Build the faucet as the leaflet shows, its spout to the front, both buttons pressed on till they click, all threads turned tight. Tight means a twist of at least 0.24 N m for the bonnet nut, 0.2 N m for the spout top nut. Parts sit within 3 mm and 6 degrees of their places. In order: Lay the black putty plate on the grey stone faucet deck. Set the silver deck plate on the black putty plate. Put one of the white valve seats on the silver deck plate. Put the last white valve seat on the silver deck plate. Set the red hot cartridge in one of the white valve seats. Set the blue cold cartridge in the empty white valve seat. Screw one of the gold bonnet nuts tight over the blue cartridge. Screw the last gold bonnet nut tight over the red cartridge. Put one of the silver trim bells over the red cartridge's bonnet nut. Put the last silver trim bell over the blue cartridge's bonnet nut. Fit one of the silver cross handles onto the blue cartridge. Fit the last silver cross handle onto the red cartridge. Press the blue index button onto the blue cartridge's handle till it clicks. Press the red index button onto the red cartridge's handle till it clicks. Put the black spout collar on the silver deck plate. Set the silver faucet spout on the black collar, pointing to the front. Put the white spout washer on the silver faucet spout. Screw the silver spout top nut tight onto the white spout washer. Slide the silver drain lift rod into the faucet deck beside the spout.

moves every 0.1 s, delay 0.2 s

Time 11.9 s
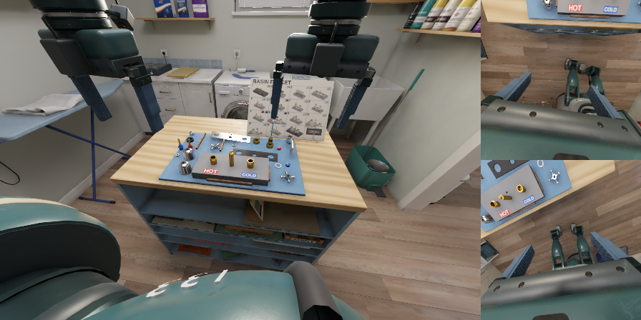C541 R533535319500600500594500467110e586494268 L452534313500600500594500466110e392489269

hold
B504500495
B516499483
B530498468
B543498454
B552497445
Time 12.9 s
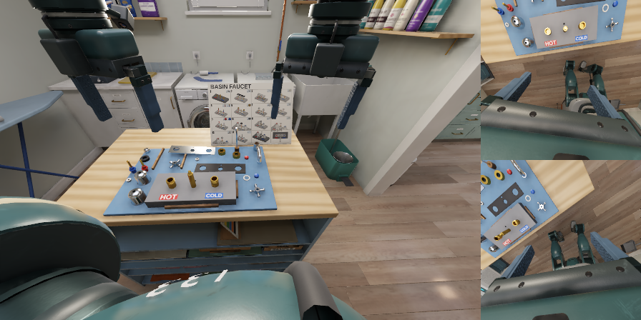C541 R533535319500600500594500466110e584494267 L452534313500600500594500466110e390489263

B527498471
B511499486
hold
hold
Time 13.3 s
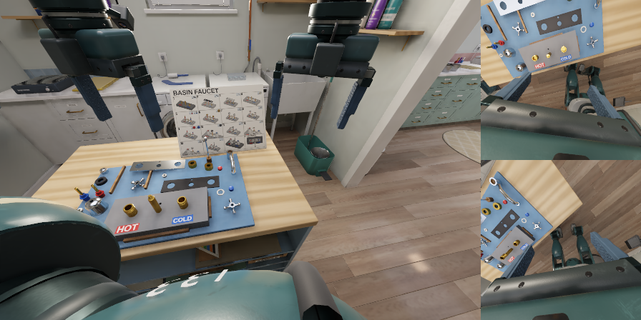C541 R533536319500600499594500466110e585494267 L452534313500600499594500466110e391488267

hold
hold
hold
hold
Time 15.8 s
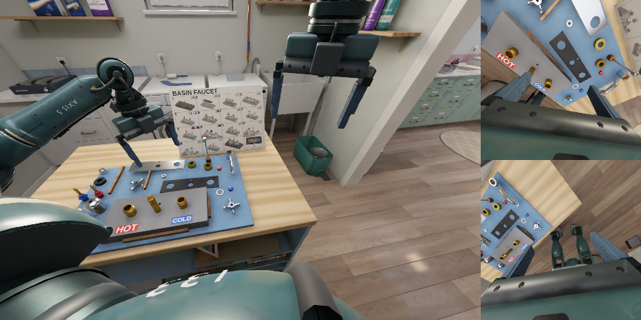C541 R533535319500600500594500466110e586494268 L443576344513599495567495574110e384548295

L524507510503495506500e520505520
L519504507503496506500e517502516
L514502505502497504500
L508501503501498502500
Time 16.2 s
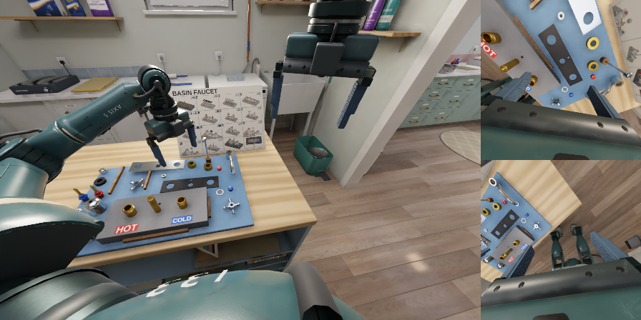C541 R533535319500600500594500467110e586494268 L454581349503600498559500581110e395552307

hold
L500500500
hold
hold
hold
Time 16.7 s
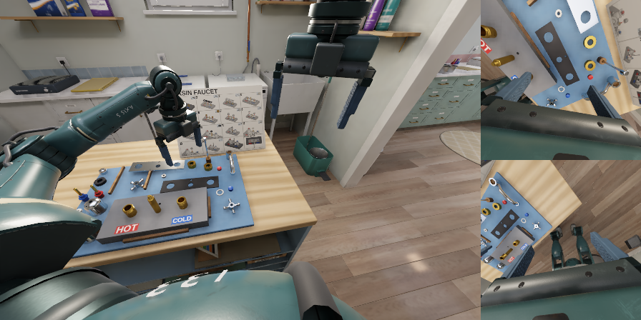C541 R533535319500600500594500467110e586494268 L457581350500600500557500582110e399553310

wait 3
R504500496 L504502500501495500464e499496500
R510500491 L509505501501488500500e502493503
R516500486 L517510503500478500500e507493507
R519500483 L525516505500469500500e514500511
R520500482 L529523506501464500500
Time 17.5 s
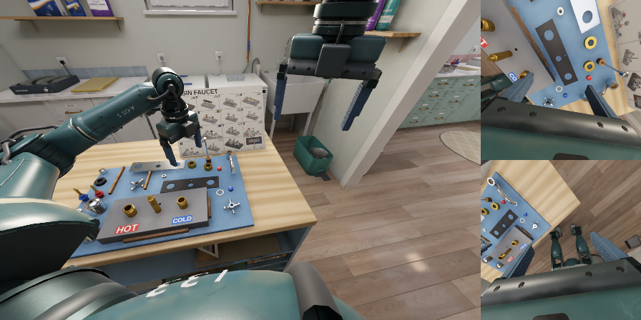C541 R535535317500600500594500466110e589494267 L459582350500600500550500587096e400551311

R520500483 L529531506501464499500
R516500486 L520539505501474499500
R511500490 L510544503500486500500
R506500495 L503535501500495500500
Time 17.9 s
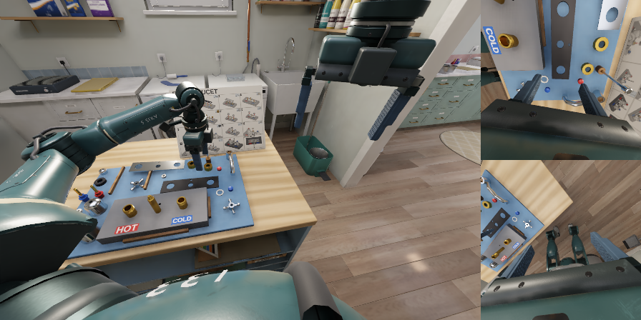C541 R544536309500600500594500467110e598495260 L471592352500600500501500600074e407554315

R502500498 L501522500
L500510500
hold
hold
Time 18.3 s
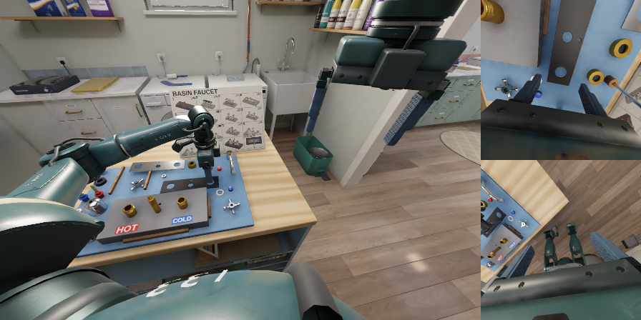C541 R547536307500600500594500467110e602495258 L473607353500600500488500599074e409560315

hold
hold
L500505500
L500511499
L500517499500500499500
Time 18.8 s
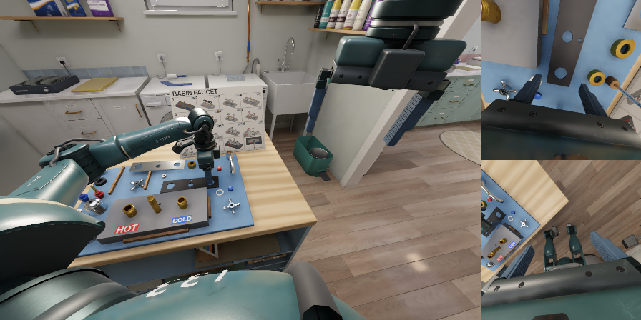C541 R547536307500600500594500467110e602495258 L473608353500600501489499599074e409560315

L500521499
L500519500
L501512500
L500506500
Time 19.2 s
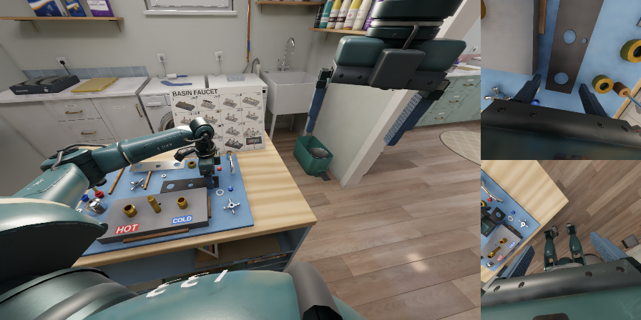C541 R547536307500600500594500467110e602495258 L473616353501600500488500599074e408563314

L500502500
hold
L500500500500500500476
hold
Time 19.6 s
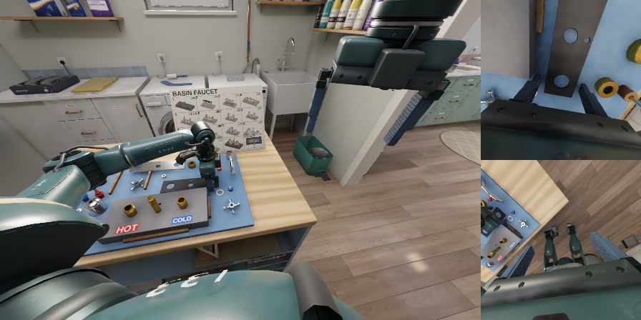C541 R547536307500600500594500467110e602495258 L473619353501600500488500599074e409564313

hold
hold
hold
hold
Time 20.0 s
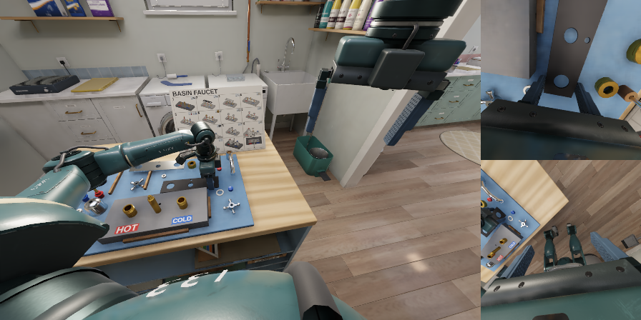C541 R547536307500600500594500467110e602495258 L473619353501600500488500599057e409564313

L500493500500499500492
L500484500
L499471498
L498460494
L493453486
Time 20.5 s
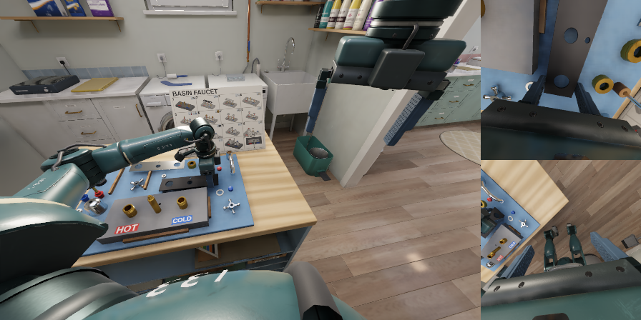C541 R547536307500600500594500467110e602495258 L473614353501600501488500599057e408563314

L487454476500499500500
L482462465
L478470457499498501500
L477477455499498501500
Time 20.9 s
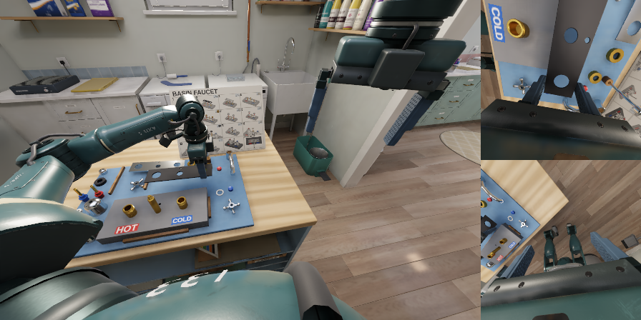C541 R547536307500600500594500467110e602495258 L469594345502600501487499599057e403556313

L478482457500498501500
L482492464
L488503475499499501500
L493511487
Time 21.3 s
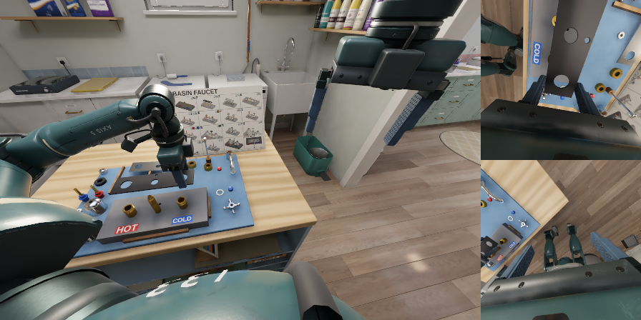C541 R547536307500600500594500467110e602495258 L459585326500600502484498599057e391550303

L497514495
L499509499
hold
hold
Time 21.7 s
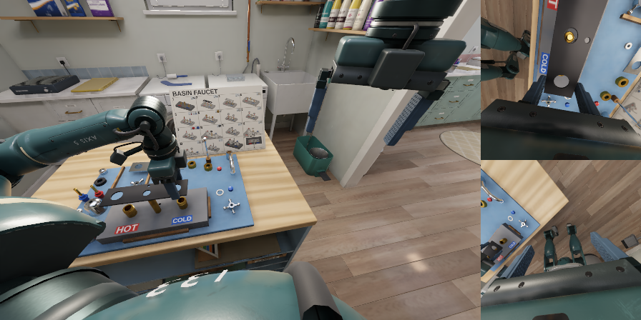C541 R547536307500600500594500467110e602495258 L457589321500600501483499599057e387548298

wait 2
L500507500
L501514500
L501517500
L500517501
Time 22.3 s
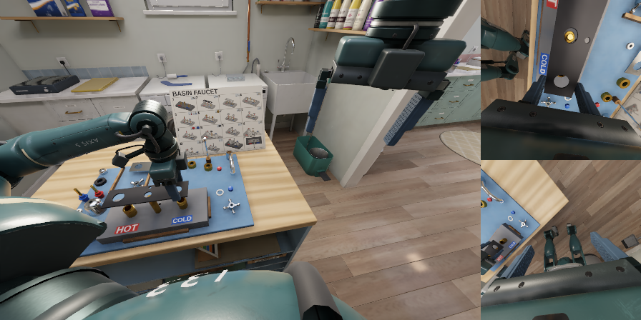C541 R547536307500600500594500467110e602495258 L457591321500600501483499599057e386548298

L500519500
L500522500
L500521500
L500519500
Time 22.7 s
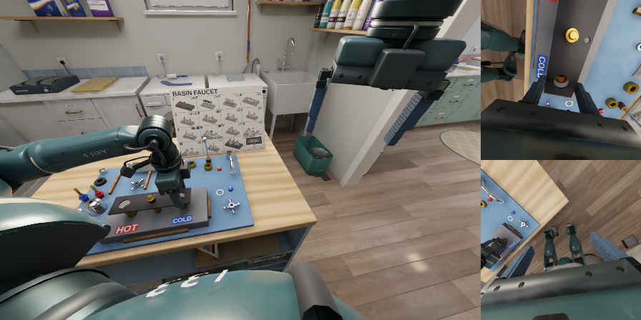C541 R547536307500600500594500467110e602495258 L457600321500600501483499599057e386550297

L500518500
L500516500
L500510499
L500503500500500501500
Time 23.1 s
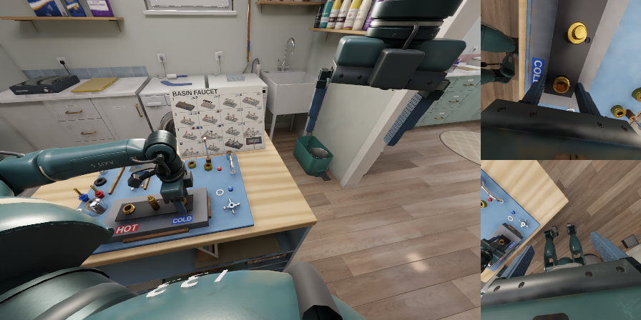C541 R547536307500600500594500467110e602495258 L457608321500600501483499599057e386552296

hold
hold
hold
L500500500500500499500
